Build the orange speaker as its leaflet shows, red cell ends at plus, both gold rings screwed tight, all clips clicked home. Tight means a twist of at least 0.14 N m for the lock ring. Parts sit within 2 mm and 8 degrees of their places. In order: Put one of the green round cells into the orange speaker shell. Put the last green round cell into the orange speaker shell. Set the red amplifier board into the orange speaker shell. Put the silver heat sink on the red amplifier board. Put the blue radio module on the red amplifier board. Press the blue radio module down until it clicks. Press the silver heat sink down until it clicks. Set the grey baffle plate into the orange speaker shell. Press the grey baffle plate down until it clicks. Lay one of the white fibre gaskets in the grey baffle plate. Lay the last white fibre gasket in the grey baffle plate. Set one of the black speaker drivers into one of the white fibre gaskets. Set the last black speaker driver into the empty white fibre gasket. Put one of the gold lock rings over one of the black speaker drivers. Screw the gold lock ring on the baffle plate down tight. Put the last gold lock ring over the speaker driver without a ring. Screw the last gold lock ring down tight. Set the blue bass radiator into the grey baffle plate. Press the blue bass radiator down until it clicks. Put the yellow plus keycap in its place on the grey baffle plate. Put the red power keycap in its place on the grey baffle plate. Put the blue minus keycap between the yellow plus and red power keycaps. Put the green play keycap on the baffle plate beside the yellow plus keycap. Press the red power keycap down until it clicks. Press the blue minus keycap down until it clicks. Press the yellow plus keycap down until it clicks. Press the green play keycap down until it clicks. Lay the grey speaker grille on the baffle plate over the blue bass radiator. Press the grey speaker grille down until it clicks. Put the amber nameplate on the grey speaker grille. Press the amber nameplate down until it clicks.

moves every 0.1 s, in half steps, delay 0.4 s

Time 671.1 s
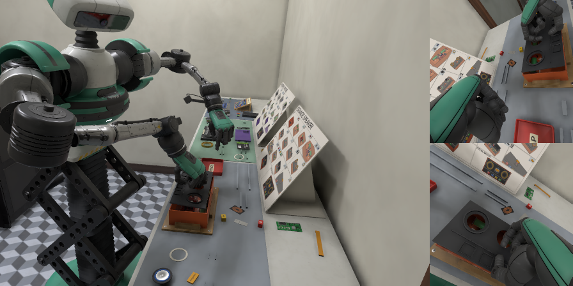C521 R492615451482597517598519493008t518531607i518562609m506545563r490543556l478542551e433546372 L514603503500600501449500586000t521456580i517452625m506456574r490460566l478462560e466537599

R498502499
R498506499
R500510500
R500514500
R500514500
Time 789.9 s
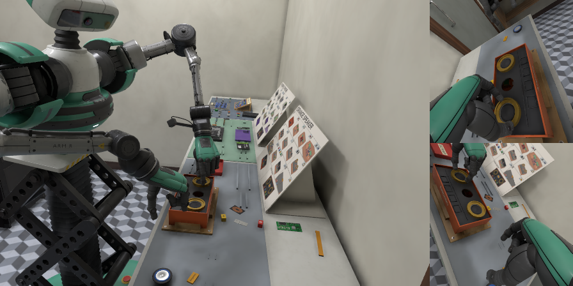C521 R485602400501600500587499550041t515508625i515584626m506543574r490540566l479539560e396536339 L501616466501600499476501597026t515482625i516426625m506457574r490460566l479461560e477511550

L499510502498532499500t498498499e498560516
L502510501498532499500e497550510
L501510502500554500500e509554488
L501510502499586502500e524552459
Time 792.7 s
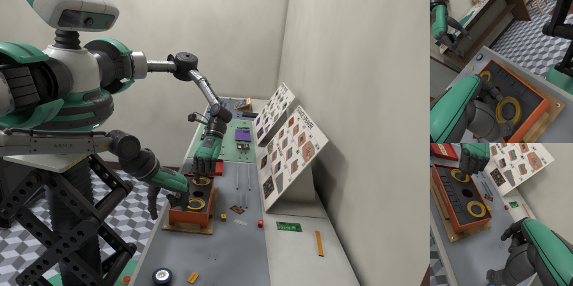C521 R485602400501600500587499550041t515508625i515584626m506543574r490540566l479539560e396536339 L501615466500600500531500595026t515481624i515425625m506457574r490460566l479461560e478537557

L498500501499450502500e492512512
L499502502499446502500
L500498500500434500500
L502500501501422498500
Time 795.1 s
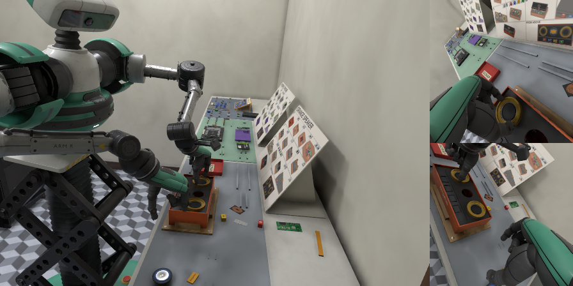C521 R485602400501600501587499550041t515508625i515584626m506543574r490540566l479539560e396536339 L501616466502600502455502410026t515481624i515425625m506457574r490460566l479461560e487541522

L497508503502606501500e487470577
L496510505502606501500e480468580
L496512505500606500500t495501501e474472582
L496516505500606500500t493502501e466504594
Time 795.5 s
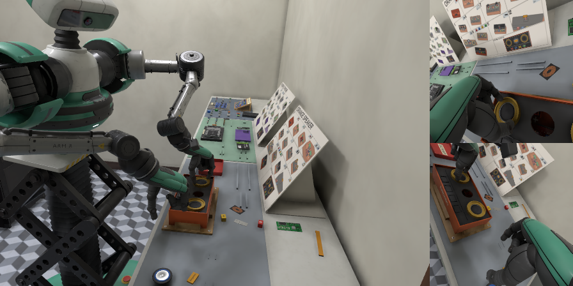C521 R485602400501600501587499550041t515508625i515584626m506543574r490540566l479539560e396535339 L501616465502600500419502441025t517481624i515425625m506457574r490460566l479461560e486533528

L498518508500606500500t491502500e459530599
L501522511502606501500t489503500e460530586
L501526511500604500500t488503500i501501500
L500526508500598500500t487503500
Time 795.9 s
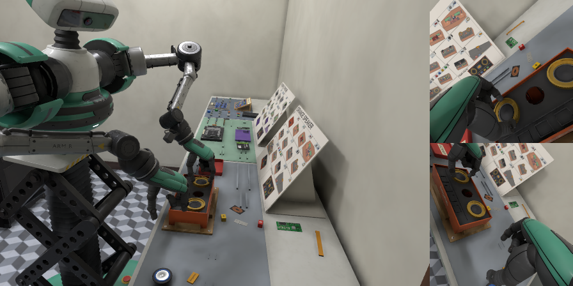C521 R485602399501600501587499550041t515508625i515584626m506543574r490540566l479539560e396535339 L501616465502600499402502522024t521480624i515425625m506457574r490460566l479461560e483526544

L504526507498570499500t485503500
L509526506499542498500t484504500e511454459
L510526509501526498500t482504500
L513526512501522498500t481504500e509478465
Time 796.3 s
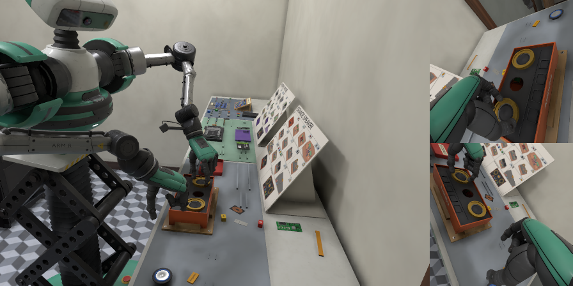C521 R484602400501600500587499550041t515508625i515584626m506543574r490540566l479539560e396535339 L500616465500600499443501582024t521480624i514425625m506457574r490460566l479461560e476528559

L516524511501522498500t479504499e506502487
L518524511499524498500t478505499e505534514
L520524512497524497500t476505499e501548534
Re500494500 L516522509497524497500t477504499e500560537
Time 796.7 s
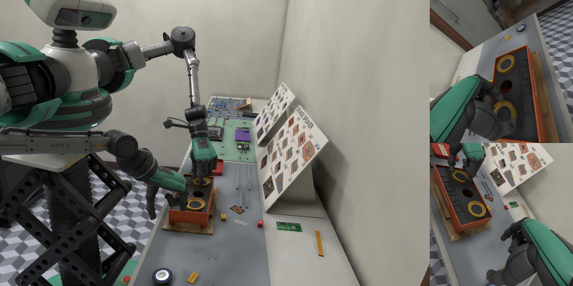C521 R484602399501600501587499550041t515508625i515584626m506543574r490540566l479539560e396535339 L498616465500600499469501595024t522479624i516426625m506457574r490460566l479461560e477513551

L507524506499524498500e497570543
L504524507498526499500t491502499e495580542
L504522507498546499500t498501500i499501500e494602536
L502518507498568501500t503499501i499503500e496610522
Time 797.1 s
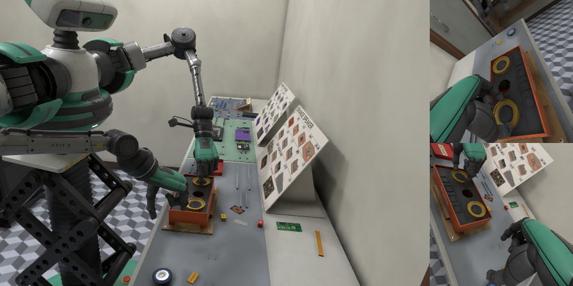C521 R484602400501600500587499550041t515508625i515584626m506543574r490540566l479539560e396536339 L500616465500600500483500599027t509482624i516425625m506457574r490460566l479461560e477515551

L500510508498584501500t506496501
L496510505499596504500t509495501i502506500
L493506502499586502500t511496501i502508500
L498500501499548502500t511494500i503510499
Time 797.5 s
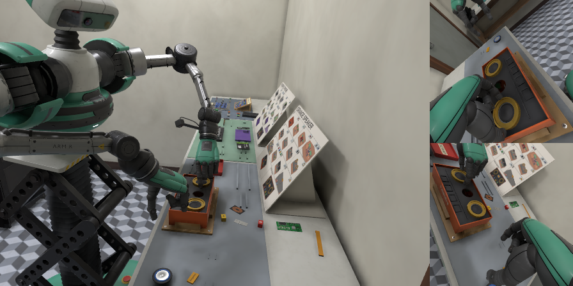C521 R485602400501600501587499550041t515508625i515584626m506543574r490540566l479539560e396535339 L501618465501600500503500600032t498486623i515422625m506457574r490460566l479461560e477529558

L499492504t508491500i502511500e508496488
L497482503499504502500t506490499i502512499
L495478503t505489499i502513499
Lt504489499i502514498
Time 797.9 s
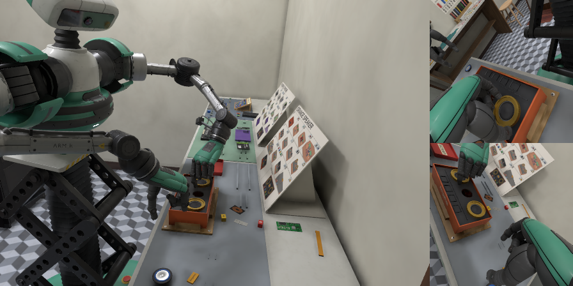C521 R485602399501600501587499550041t515508625i515584626m506543574r490540566l479539560e396535339 L501618465501600499563500578035t510488625i514420626m506457574r490460566l479461560e480542552

L499496502t500498500i500502500
Lt498503500i499495500
Li499493501
hold
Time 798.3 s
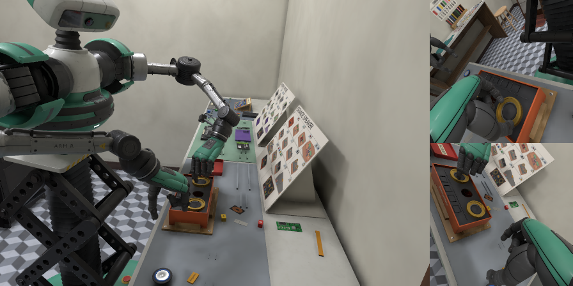C521 R485602400500600500587499550041t515508625i515584626m506543574r490540566l479539560e396535339 L501616466500600499565501576023t516481624i515428625m506457574r490460566l479461560e480540551

Lt499502500i500497500
Lt500507500i500493500
Lt500510500i500491500
hold
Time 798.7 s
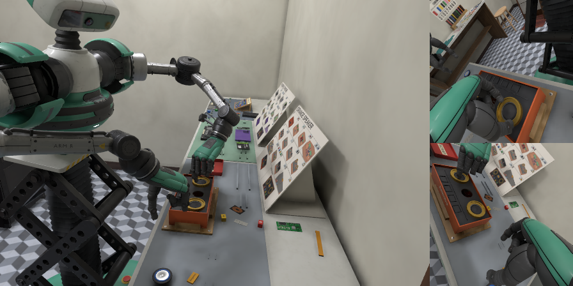C521 R485602400501600500587499550041t515508625i515584626m506543574r490540566l479539560e396535339 L501615466500600499565501576024t516480624i515427625m506457574r490460566l479461560e480540551

hold
hold
L498500499
L498504499
